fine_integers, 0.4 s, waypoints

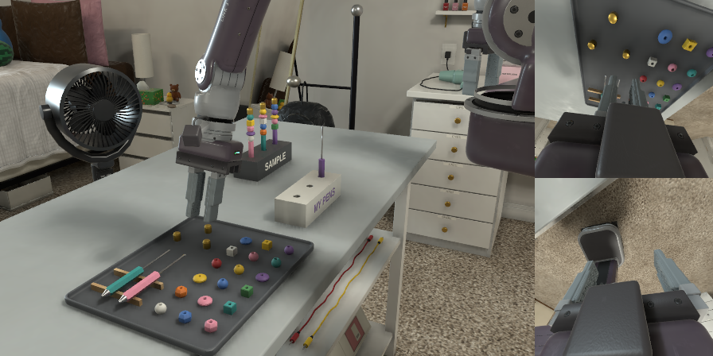R 313 -270 997, 0 0 -100, 0 -100 0, 94. L 466 377 862, -1 24 -97, -94 -35 -7, 23. Base. Camera -163 826 1206, 68 -65 -35, -69 -72 -1
31311,-26985,99727,-31409,0,22,9400,46570,37710,86156,-24188,16687,2237,2321,0,0,0

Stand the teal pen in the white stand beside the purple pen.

31337,-26969,99717,-31407,0,40,9400,46592,50529,84256,-20816,14710,7125,2321,1,-21,-3
